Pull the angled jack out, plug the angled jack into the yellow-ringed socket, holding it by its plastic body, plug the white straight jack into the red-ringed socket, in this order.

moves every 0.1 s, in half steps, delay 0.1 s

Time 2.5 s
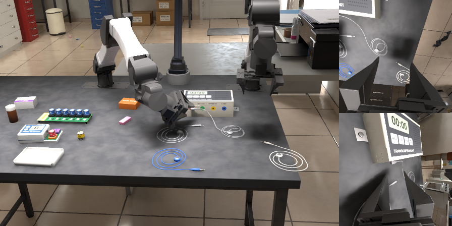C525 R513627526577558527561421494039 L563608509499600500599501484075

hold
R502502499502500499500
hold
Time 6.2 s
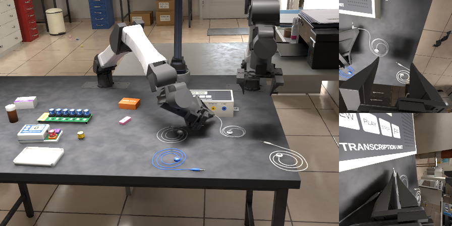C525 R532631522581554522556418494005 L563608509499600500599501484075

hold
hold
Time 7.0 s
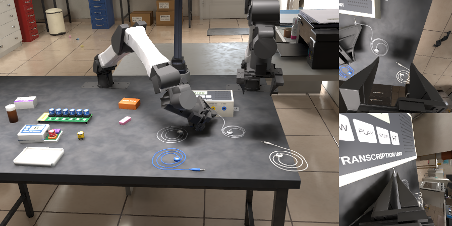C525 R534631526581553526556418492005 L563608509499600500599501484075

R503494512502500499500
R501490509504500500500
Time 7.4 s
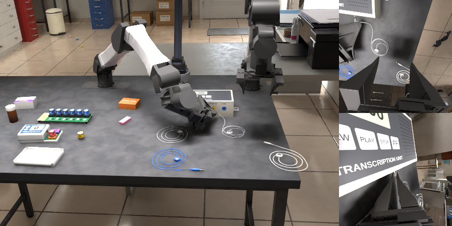C525 R534631527581553526556418491005 L563608509499600500599501484075

R507496507
R504500507503498498500
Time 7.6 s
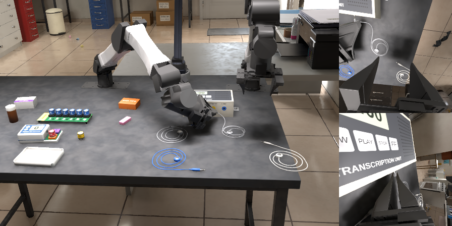C525 R534631527581553526556418491005 L563608509499600500599501484075

R499500510
R497498511504498500500
R494494513507498500500
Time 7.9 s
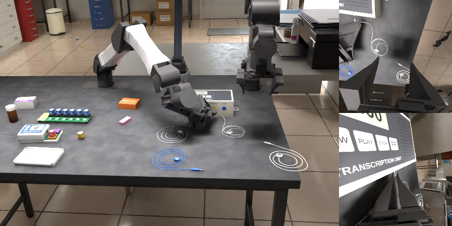C525 R534631527581552526556417491005 L563608509499600500599501484075

R497490518
R499488522512496500500
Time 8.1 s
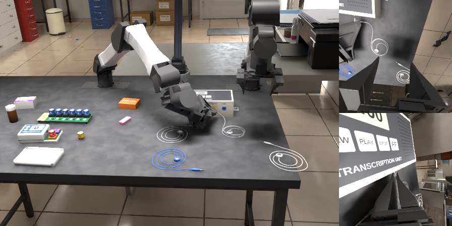C525 R534631527581552526555417491005 L563608509499600500599501484075

R500488526514496501500
R500486531517496501500
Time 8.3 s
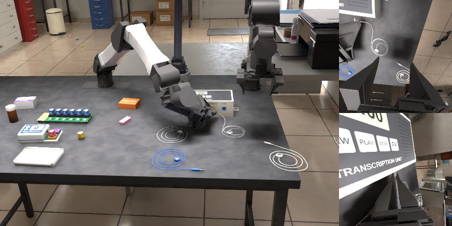C525 R534631528581552526556417492005 L563608509499600500599501484075

R498486532519496500500
R498486532
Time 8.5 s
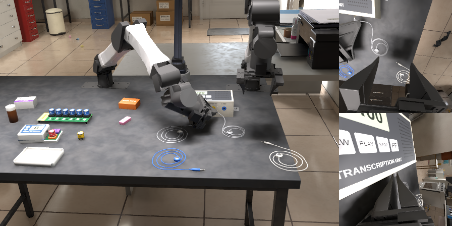C525 R534631528581552526556418491005 L563608509499600500599501484075

hold
hold
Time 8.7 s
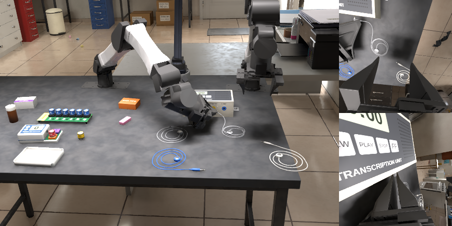C525 R534631529581552527556418490005 L563608509499600500599501484075

hold
R497480542522494498500
R498476555529492498500
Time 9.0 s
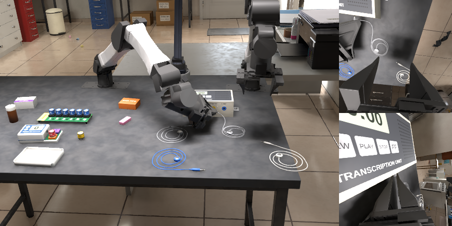C525 R534631529581552527556418490005 L563608509499600500599501484075

R497472565536490497500
R496466575540488497500
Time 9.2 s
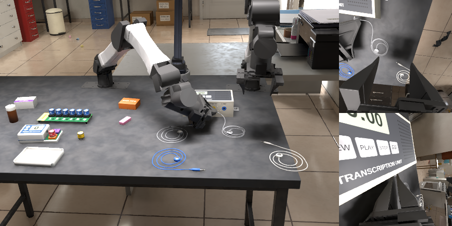C525 R534631530581552527557418490005 L563608509499600500599501484075

R494458579543488497500
R493454577545488496500
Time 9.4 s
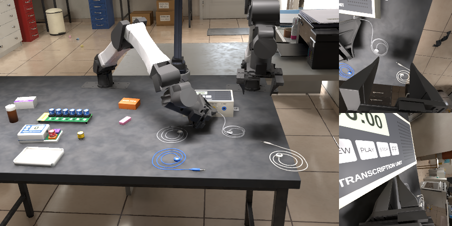C525 R535631531580552528557419489005 L563608509499600500599501484075

R493456577547488497500
R493462572546488495500
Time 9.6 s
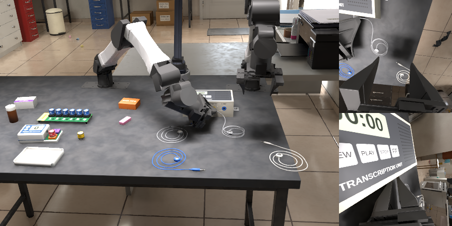C525 R535631531580553528557419489005 L563608509499600500599501484075

R497470556535490495500
R499478536520492495500
R502486518509496495500
R503494501498498497500
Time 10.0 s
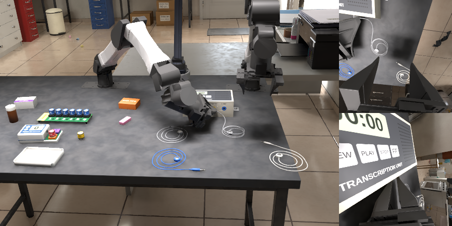C525 R535631531581553527557418489005 L563608509499600500599501484075

R499498491495500496500
R499496487493502497500
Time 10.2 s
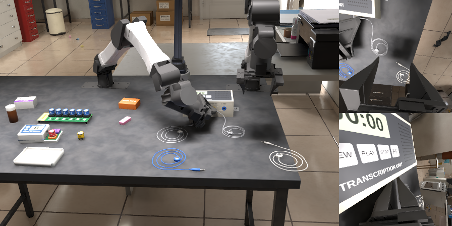C525 R535631530581553526556418491005 L563608509499600500599501484075

R499496487493502497500
R501498490
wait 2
R504498500497498499500
R506498506499498498514 L500500500500498500500
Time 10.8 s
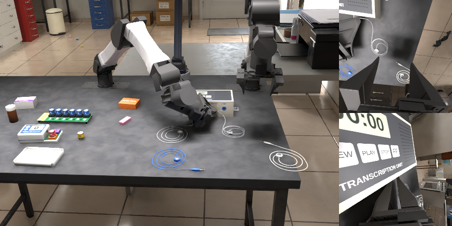C525 R534631529581552525556418491005 L563608509499600500599501484075

L500504496501492502500
R501496502 L501508490502484503460
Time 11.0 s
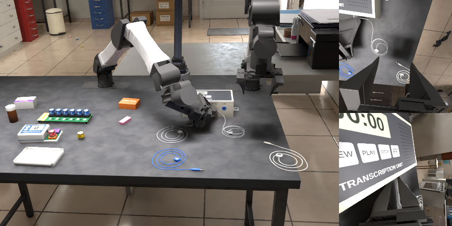C525 R534631530581553525556418491018 L563608509499600500599501485075

R489486497 L500512484503474505460
R473478491 L498516478504464507460
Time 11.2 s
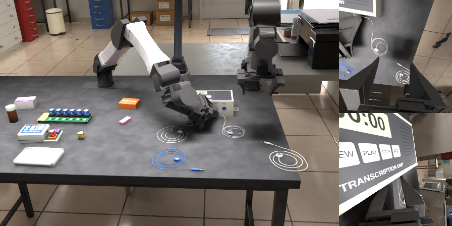C525 R534631530581552525556418491019 L563609508499600500599501489071

R452472483502498499500 L498518473505458509476
R431470474 L500520469505458509500
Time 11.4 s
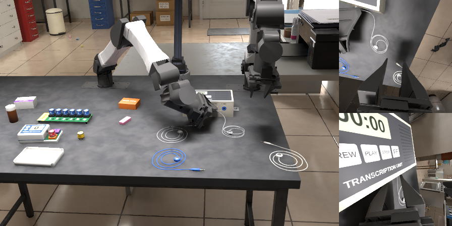C525 R532629529581552525556417491019 L563610507497600501600503500031

R414474478500498504500 L502520468505458509500
R406486487501496509500 L503520470505456509500
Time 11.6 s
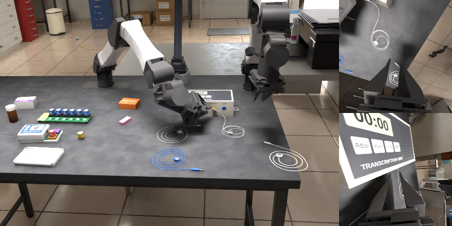C525 R526627527581553526556418491019 L563612504494600502599506513024

R404494496503494512500 L502522468506456510500
R406498499502492515500 L502522468506456510500
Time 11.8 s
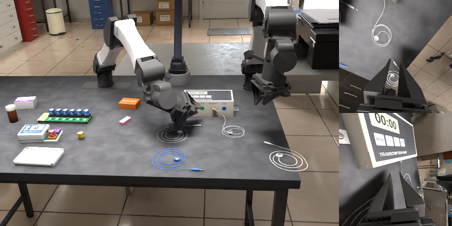C525 R518626525579555527559420491019 L564614501491600503596508526024

R418500501501494513500 L504522465508458509500
R437504504502496511500 L507522465507458507500
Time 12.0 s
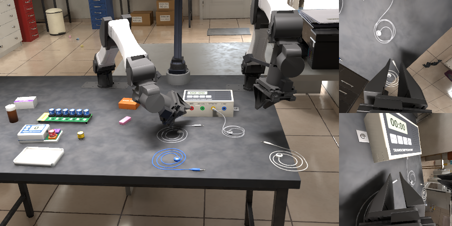C525 R509626525576558529562422492019 L564616498488599504591510540024

R462504502 L510522466507458507500
R482502502499498503500 L510520466508456509500
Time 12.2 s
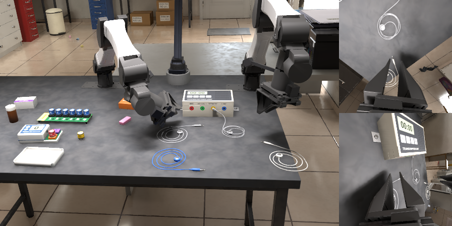C525 R503626526574560531565425492019 L565618495485599504585511552024

L511522465508458509500
L512524467508458509500
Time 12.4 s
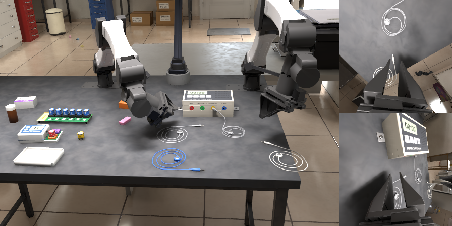C525 R501626526573561531566425492019 L566619492482598504577511563024

L513528468508458509500
L513530471510460508500
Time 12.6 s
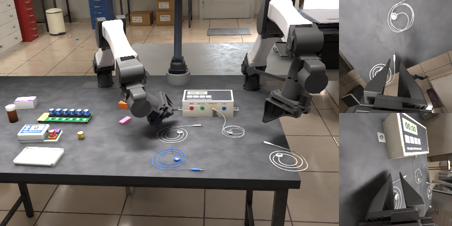C525 R501626526573561531566425492019 L567622489479598504567512573024

L510538478506470506500
L506544487
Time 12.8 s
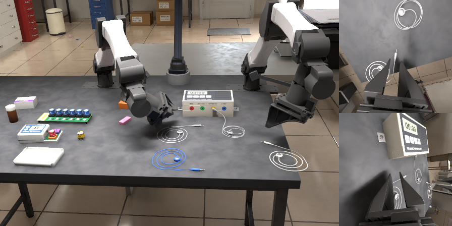C525 R501626526573561531566425492019 L568624486476597504557511582024

L503534493501492502500
hold
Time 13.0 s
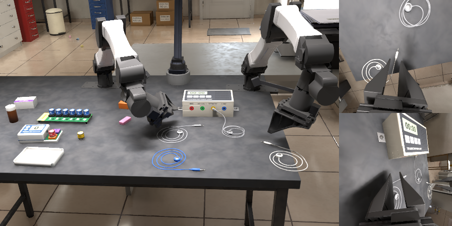C525 R501626526573561531566425492019 L569628485475597503551510585024

hold
L497502499501500502500
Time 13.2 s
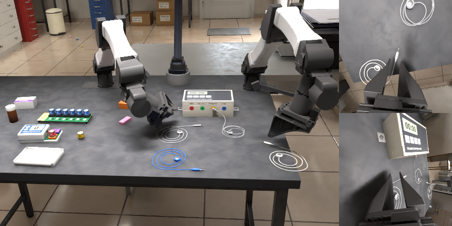C525 R501626526573561531566425492019 L569630485475597503550510586024

hold
hold
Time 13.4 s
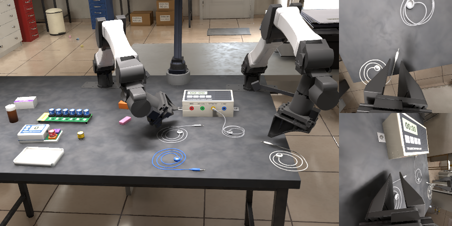C525 R501626526573561531566425492019 L569630485475597503551510586024

L496516505504502500500
L494530509510506496500
